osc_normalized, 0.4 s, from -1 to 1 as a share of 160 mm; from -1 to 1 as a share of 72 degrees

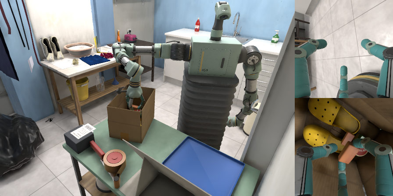R 294 -452 922, -2 -7 -100, -99 14 1, 43, tips 0 -24 143, 31 11 145, -30 11 145. L -312 292 454, -78 -12 -61, 19 89 -42, 80, tips 0 48 147, 41 -24 146, -42 -24 146. Base. Camera 1233 -235 1544, -86 -12 -50, -15 99 1

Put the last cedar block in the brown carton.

[-0.002, -0.001, -0.286, 0.000, 0.000, 0.000, 0.61, 0.000, -0.011, 0.001, 0.009, -0.007, 0.003, -0.006, -0.008, 0.005, 0.000, 0.000, 0.000, 0.000, 0.000, 0.000, -0.13, 0.000, 0.000, 0.000, 0.000, 0.000, 0.000, 0.000, 0.000, 0.000, 0.000, 0.000, 0.000]
